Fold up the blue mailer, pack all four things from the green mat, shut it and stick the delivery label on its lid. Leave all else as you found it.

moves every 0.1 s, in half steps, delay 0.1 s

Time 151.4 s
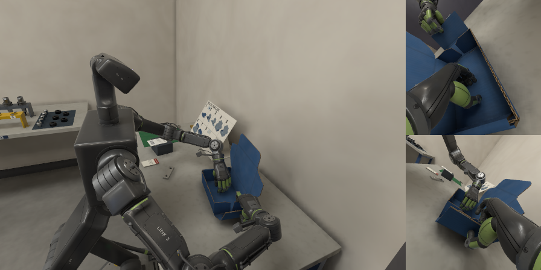C527 R545668420488587548479450584029t516516607i516577608m506544575r490540566l478539560e504639328 L530690468501600499469501595034t515479624i521430625m504430625r488430621l473428609e456640520

R481472574479500495500 Li501495501
R479484580479500495500 Lt500498500
R480496581480502496500
R481506579486502498500 Lt500497500
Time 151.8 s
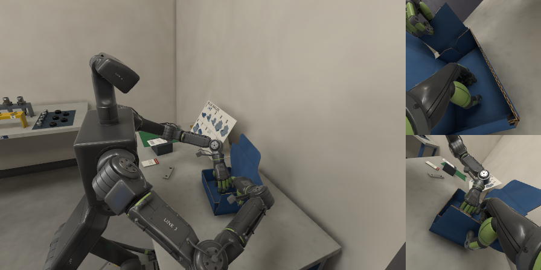C527 R542664434492593535477464590030t516516607i516577608m506544575r490541566l478539560e512634337 L530690468501600499468501595034t515479624i521429625m504430625r488430621l473428609e456640520

R482512571491500500500t499501500
R487516551498500501500r499498499
Rt498508498r500496498e503506514 Lt500496500
Rt497511497r500495496 Lt500495500
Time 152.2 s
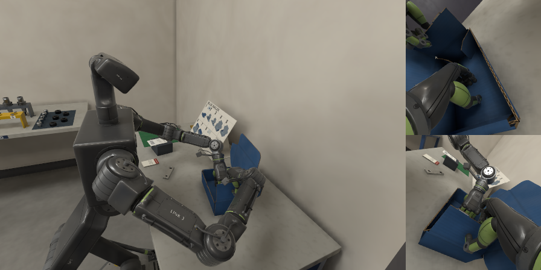C527 R540664444494596527476472593037t518508609i516577608m506544575r489543570l478539560e515632344 L530690468501600500468501595034t515479625i521430625m504430625r488430621l473428609e456640520

Rt497512496
Rt497514495r500495494 Lt500495500
R496516511t496515494r501495493 Lt500495500i500496501
Rt496516493 Lt500494499
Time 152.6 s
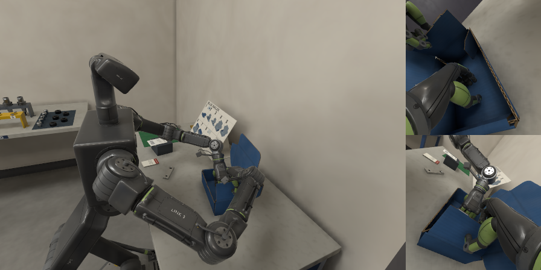C527 R540664444495596527476473593037t518509610i516577608m506544575r489543570l478539560e516632344 L530690468501600500468500595033t515478625i521429626m504430625r488430621l473428609e456640521

R496516511507502505500t496517492r501495492
Rt495517491 Lt501494499i501497501
Rr501494492 Lt501494499
Rr501494492
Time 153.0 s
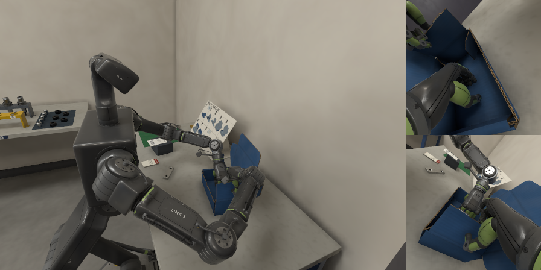C527 R540664444495596526475474593035t518511610i516577608m506544575r489543568l478539560e516632344 L530690468501600500468500595031t514477625i521431625m504430625r488430621l473428609e456640521

Rt494515490 Li501494501
Rt493515490r501494494
Rt493516489r501494494 Lt502494499i501493501
hold
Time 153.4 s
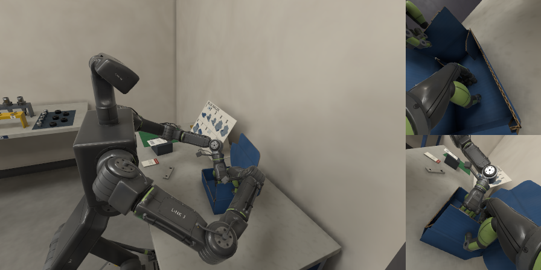C527 R540664443495597526475474593033t518512609i516577608m506544575r490542565l478539560e516631344 L530690468501600500468500595030t514477625i521432625m504430625r488430621l473428609e456640521

Rt492515489r501493496 Li501492501
R493516517 Li500491501
Rr501493499
Rt492512490r501494499 Li500491502
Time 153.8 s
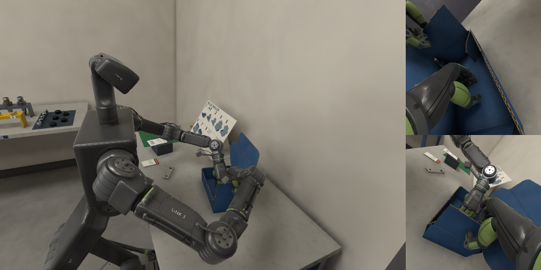C527 R540664444495596526475474593030t518515608i516577608m506544575r490540561l478539560e516632344 L529690468501600500468500595031t514477624i521431625m504431625r488430621l473428609e455640521

R494508510507502505500 Lt503493499
R501480488497502504500r501494500 Li500491502
R506446468489502501500
R511418454485502496500t494509491r501497501 Li500490502
